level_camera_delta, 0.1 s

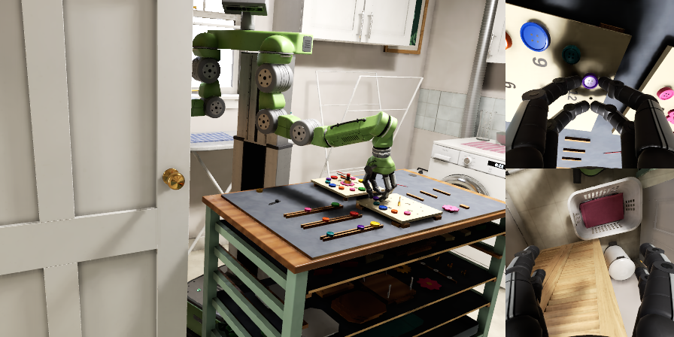R -574 418 1747, 0 100 0, 34 0 -94, 126, tips 18 -74 147, 18 74 147, -18 74 147, -18 -74 147. L 471 467 1406, 13 98 12, -67 0 74, 20, tips 18 18 146, 18 -18 146, -18 -7 143, -18 9 143. Base. Camera 522, 2 27 96, 100 -6 0

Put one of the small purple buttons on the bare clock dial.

R500500500t500500500i500500500m500500500r500500500 L501493502499500501502t500501500i500499500m500496501r500504500 B500500500
